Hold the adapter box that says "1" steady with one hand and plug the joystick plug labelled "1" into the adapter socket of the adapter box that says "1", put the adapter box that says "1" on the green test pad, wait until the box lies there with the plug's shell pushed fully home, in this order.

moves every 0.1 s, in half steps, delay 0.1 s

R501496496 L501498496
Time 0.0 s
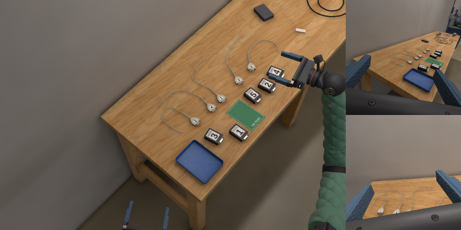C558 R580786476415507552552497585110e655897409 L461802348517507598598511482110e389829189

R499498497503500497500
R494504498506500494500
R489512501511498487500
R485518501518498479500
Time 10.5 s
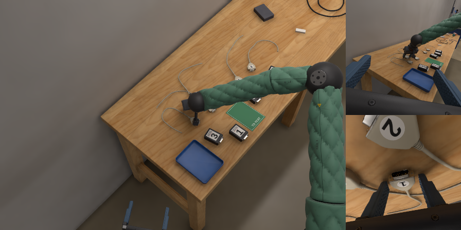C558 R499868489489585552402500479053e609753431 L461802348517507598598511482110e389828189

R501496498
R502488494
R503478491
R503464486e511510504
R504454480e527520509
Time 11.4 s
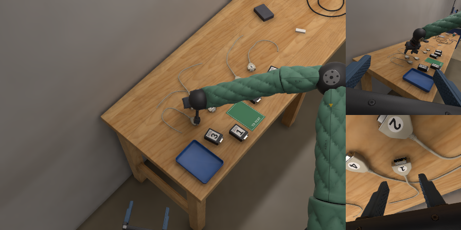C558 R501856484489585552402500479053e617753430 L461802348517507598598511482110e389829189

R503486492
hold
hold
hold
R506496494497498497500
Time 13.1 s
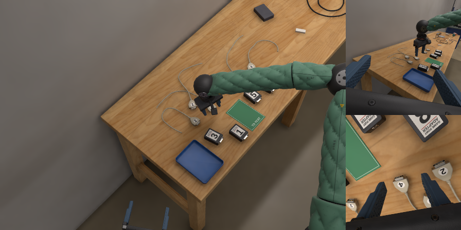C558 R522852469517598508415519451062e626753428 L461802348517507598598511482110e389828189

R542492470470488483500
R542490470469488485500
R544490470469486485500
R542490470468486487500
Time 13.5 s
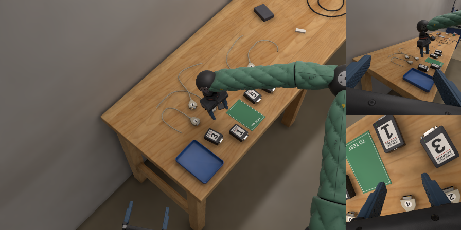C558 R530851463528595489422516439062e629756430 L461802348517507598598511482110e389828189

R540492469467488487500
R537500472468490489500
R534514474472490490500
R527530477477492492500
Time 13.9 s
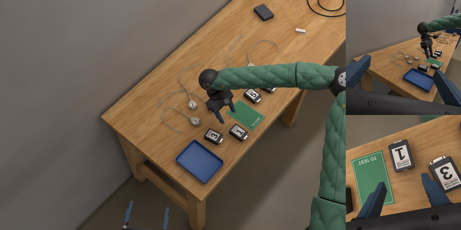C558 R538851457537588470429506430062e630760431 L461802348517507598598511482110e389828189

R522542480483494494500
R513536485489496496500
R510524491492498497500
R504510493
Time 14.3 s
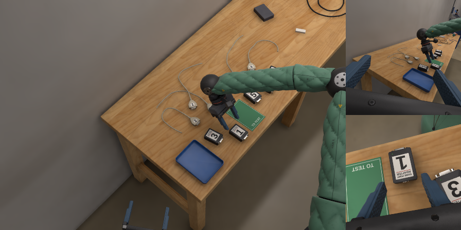C558 R542859454542583462432501427062e630765433 L461802348517507598598511482110e389829189

hold
hold
hold
R501500498
R501506496
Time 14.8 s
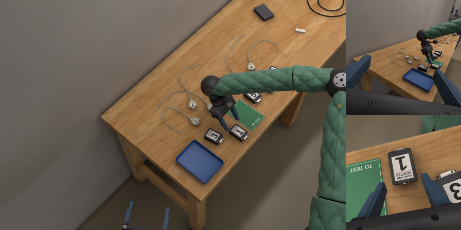C558 R543860453542582461432500427062e630765434 L461802348517507598598511482110e389828189

R504512493
R508518488
R511522487
R511522485
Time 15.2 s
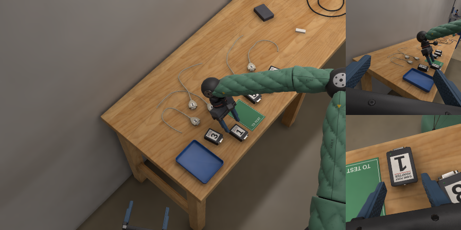C558 R543863453542582461432500427062e630766434 L461802348517507598598511482110e389828189

R510516489
R507510492
R504504495
hold
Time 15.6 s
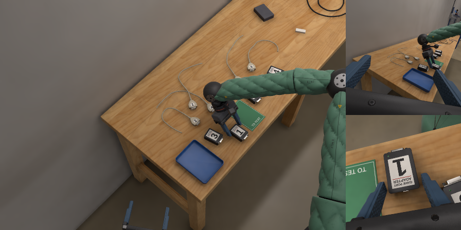C558 R545867451542582461432500427062e631768435 L461802348517507598598511482110e389828189

hold
R501496496500500500460
R501496496500500500460
R501496498500500500460
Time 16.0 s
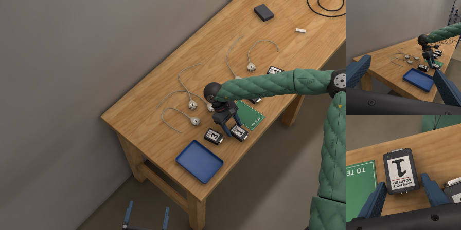C558 R546868450542582461432500427051e631768435 L461802348517507598598511482110e389828189

R501496498500500500490
R501496498500500500490
R501496498500500500490
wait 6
L502496494
hold
L499496496
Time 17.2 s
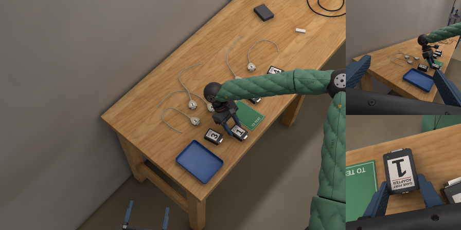C558 R546868450542582461432500427049e631768435 L461802348517507598598511482110e389828189

hold
hold
R499486496500504500500
R499472496500508500500
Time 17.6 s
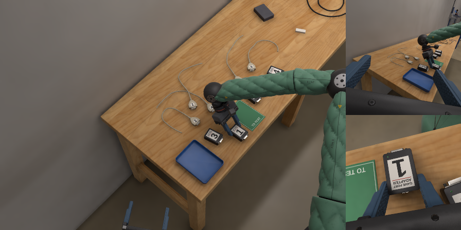C558 R546867450542582461432500427049e631768435 L461802347517507598598511482110e389828189

R499454496500516500500
R499440496500522500500
R499442497499526497500
R499452497499530497500
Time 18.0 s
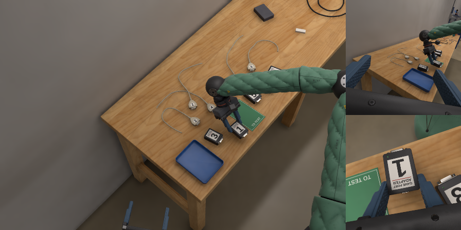C558 R545858450537582456423500436049e635766433 L461802347517507598598511482110e389828189

R501468498497534497500 L501498498
R500480500497536495500
R500488500496538494500
R500488500496538494500
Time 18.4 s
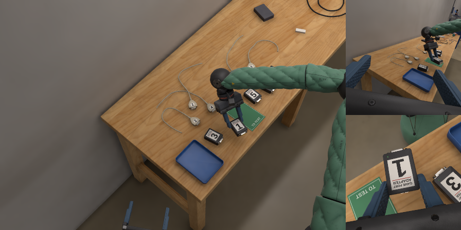C558 R545853450527580447410502457049e639766431 L461802347517507598598511482110e389828189

R502488501495538496500
R500486500495538496500
R500486500494536494500
R500486500492536491500
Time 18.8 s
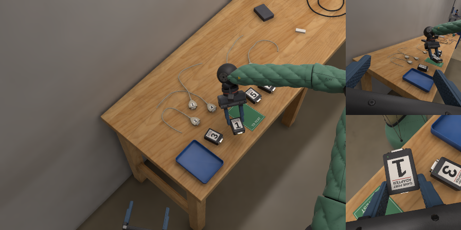C558 R545851451514577438402504483049e645768430 L461802347517507598598511482110e389828189

R500488500491536490500
R500486500490536492500
R499486502488536492500
R499488502488534492500 L503498499
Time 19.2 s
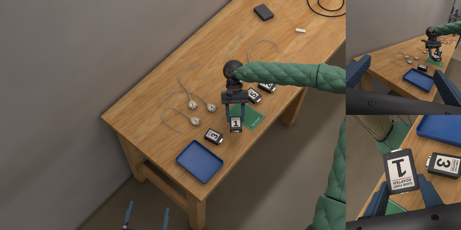C558 R545849451501572431401510509049e649769429 L461802348517507598598511482110e389828189

R499486502489534490500 L504502512498500499500
R500486500487534489500 L509508528494498498500
R502486501485534489500 L516518554490496499500
R501486503482532490500 L523528577485496499493
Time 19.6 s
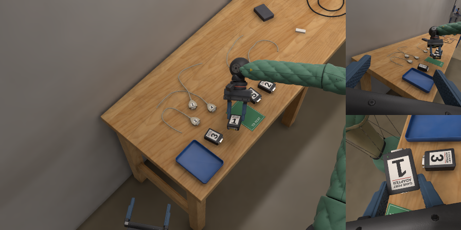C558 R545847452488565425407520532049e653771428 L462803352516510598598509483110e388829194

R499486502482530490500 L527532589482496498500
R499486502480530489500 L529532596480494497471
R500484500481532487500 L531532597482492498500
R502484501481530487500 L530532592482492498477
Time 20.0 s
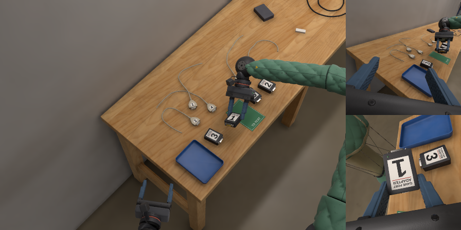C558 R544845453476557421419532548049e657773428 L468811372513523596599506485081e384829220

R500482500480530489500 L531532595482494498500
R501484503479528489500 L530530594482494496492e520496629
R501484503477528488500 L529532596480492496500e524498628
R501484503475526487500 L528532594482492498500e528494619
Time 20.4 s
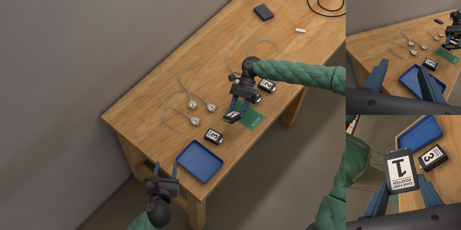C558 R545842454463547420434547558049e661775426 L474818393509535593599502489053e386827248

R502486501475526487500 L530532594482492498500e533492616
R499482502475524487500 L530530594482492498500e541490617
R501484503475524487500 L530530592482492498500
R501484503473524487500 L530532594482492498500
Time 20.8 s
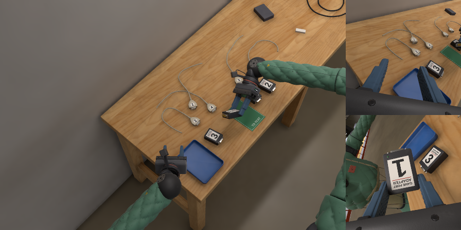C558 R544840456452536420450564558049e664776425 L481826414505548588600499495053e393825272

R502484501472522489500 L528532592482492498500
R501482503470522490500e497504501 L530532594482492498500
R501484503470520490500 L528530594484492499500
R501482503470518488500 L528530594484492499500
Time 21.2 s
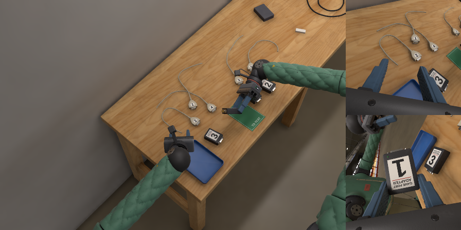C558 R545838457442524422466580550049e668778424 L487833435501559580600498500053e403822293

R503484503470518488500 L528528594484490499500
R503484503470518490500 L528528592484490499500
R503484503468518489500 L530528592483492501500
R501482503466516489500 L528530594481490500500
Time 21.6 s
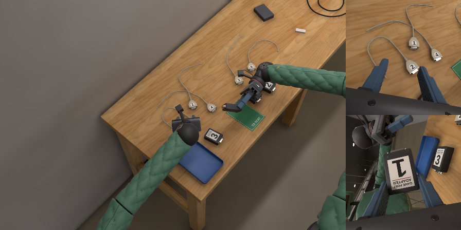C558 R545835458434512426478591534049e671779422 L493841455497569572600497507053e417819313

R503482503465514490500e494504506 L528530594484490499500
R503484503466512493500 L527530589484490499500
R503482503466512493500 L522534579485492499500
R503484503465512492500 L516540565485492499500
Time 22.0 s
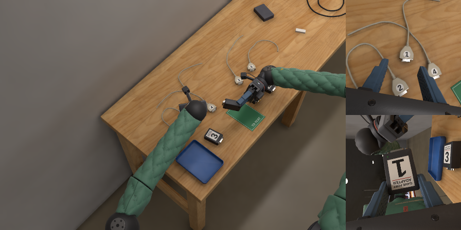C558 R545832460427499432488599512049e673779421 L499848475493579561599498514053e436818331

R503484505467510491500 L506548544487492500500
R501484503469508492500e492504506 L500550525489492501500
R502486501477508494500e492504506 L494542511494494500500
R503490499484506497500 L494526504496496501500
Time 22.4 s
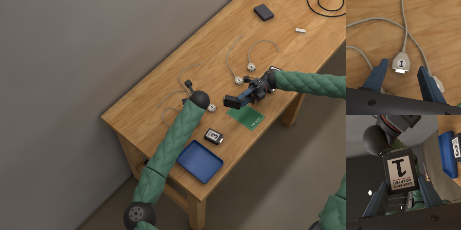C558 R546830462422488439494599488049e675780420 L500859484490584553598500520053e450820340

L497510501
R501496496498500499500
hold
hold
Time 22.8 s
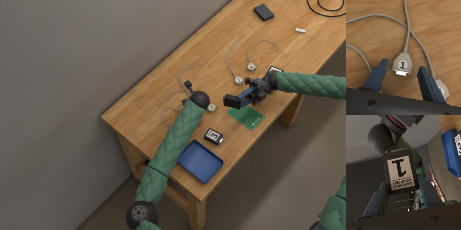C558 R546830462421486441495598483049e675779419 L500862485489585552598500521053e452822341

R501494496 L501496496
hold
hold
R500494494
hold
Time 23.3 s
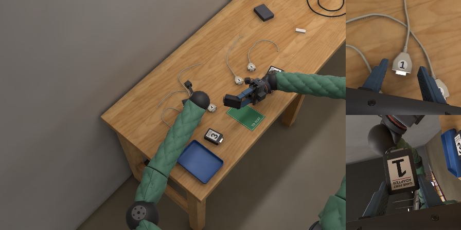C558 R546830462421486441495599484049e675779419 L500862485489585552598500521053e452822341

hold
hold
L498500499
L499504502
L498510506
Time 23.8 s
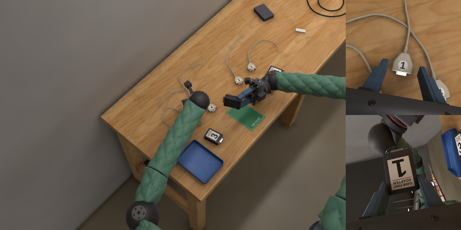C558 R546829462421486441495599484049e675779419 L500862485489585552598500521053e452822341

L499514508
L497518509
L497516508500498500500
L498512506
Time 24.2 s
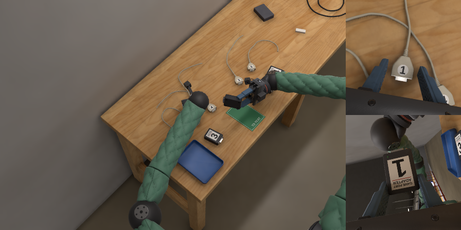C558 R546829462421486441495599484049e675779419 L499866488489585552598500521053e454824342

L499506502
L500502500
hold
L501496498502500501460
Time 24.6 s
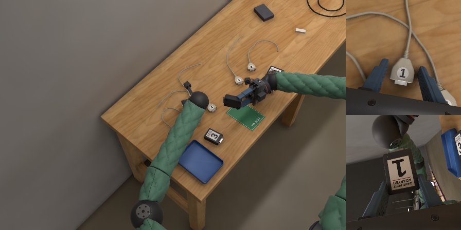C558 R546829462421486441495599484049e675779419 L499868489489585552598500522053e456825343

L499496497502500501460
L499496496500500500460
L499496496500500500460
L501496498500500500490
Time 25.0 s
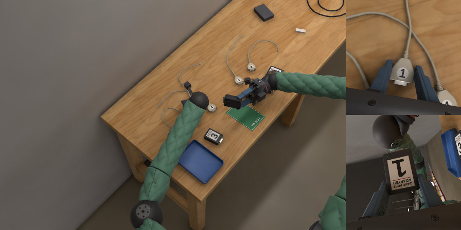C558 R546829462421486441495599484049e675779419 L499868489488585552598500522038e456825343

L501496498500500500490
L501496496500500500490
hold
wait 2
L499490497
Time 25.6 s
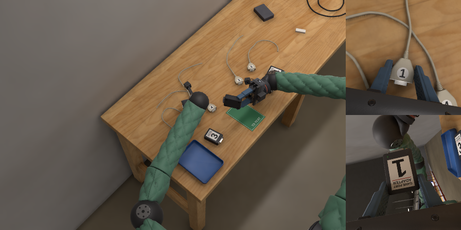C558 R546829462421486441495599484049e675779419 L499868489488585552598500522038e456825343

L501478498503498499500
L501462498505496497500
L501446496506492496500
L501436496508488494500
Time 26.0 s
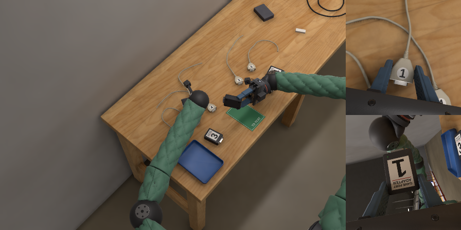C558 R546829462421486441495598484049e675779419 L499864489488584553597499524038e455824343

L504438493513484492500
L508454488516482489500
L511466485522478486500
L514474484524474485500e489508494
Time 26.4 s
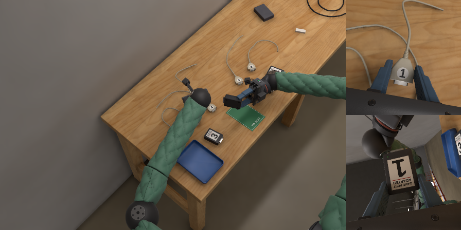C558 R546829462421486441495599484049e675779419 L501853488487579560593489535038e452821341

L514476484522474484500e493510496
L516474484523476482500e495520496
L514478484525478483500e495534496
L515476482525478481500e495530496
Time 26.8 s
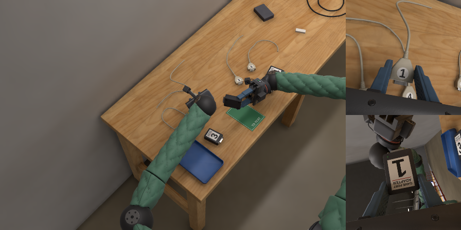C558 R546829462421486441495598484049e675779419 L503848485484570570583471548038e447822338

L515476482525478481500e499534497
L515476482524478479500e501536498
L515476482524480479500
L515476482527480477500
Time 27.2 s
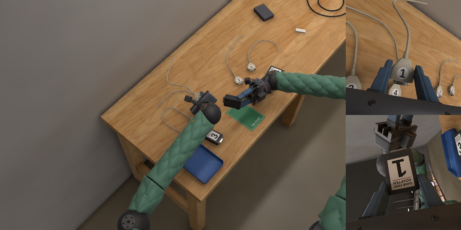C558 R546829462421486441495599484049e675779419 L507844481482559579569451553038e444828336

L515476482527480477500
L515476482526482479500
L516476482527484477500
L516474482527486475500
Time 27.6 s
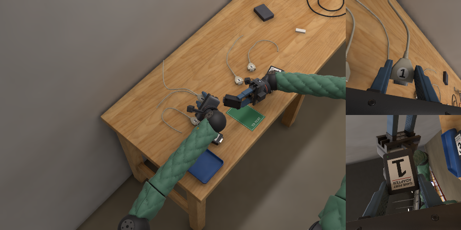C558 R546829462421486441495599484049e675779419 L510839478479547586552431550038e443836334

L515476480527486475500
L513476481527486475500
L515476482527488475500
L515474480527490475500
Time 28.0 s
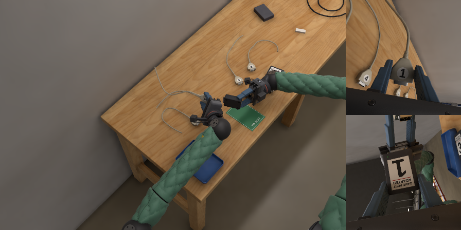C558 R546829462421486441495599484049e675779419 L513835475478534591533414540038e444847333

L515474480528490473500
L517476480525490475500
L520480484522492478500
L527486488518496485500
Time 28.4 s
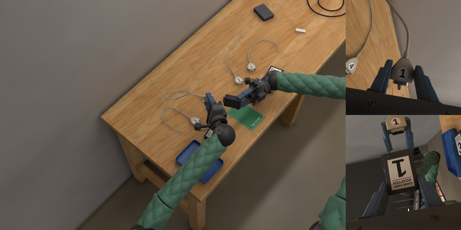C558 R546829462421486441495599484049e675779419 L516831471476521595513404524038e447858331

L532490494512496489500
L529492495509498492500
L522496497
L514498496
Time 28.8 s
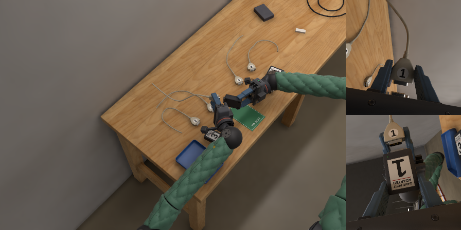C558 R546829462421486441495598484049e675779419 L522830470476515596505402517038e452864332

hold
hold
hold
hold
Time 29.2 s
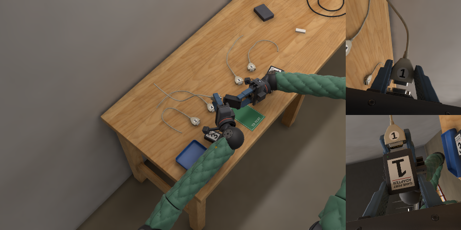C558 R546829462421486441495599484049e675779419 L523830470476515596505402516038e454865333

L503496497
L505496497501502498500
L508496496501504498500
L508496494
L510496495500502500500
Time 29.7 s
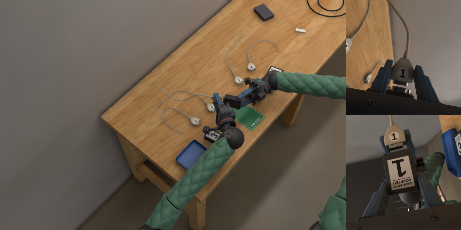C558 R546829462421486441495599484049e675779419 L524830470477515596505401516038e454865333

L510494495
L513494494
L518496491
L520496490
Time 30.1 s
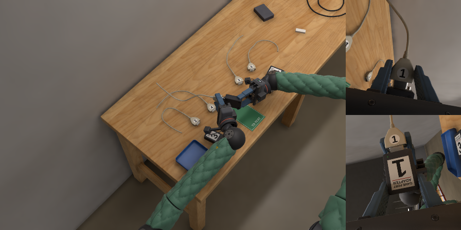C558 R546829462421486441494598484049e675779419 L526830470477515596505402517038e454865333

L524496491
L527494490
L529494489
hold
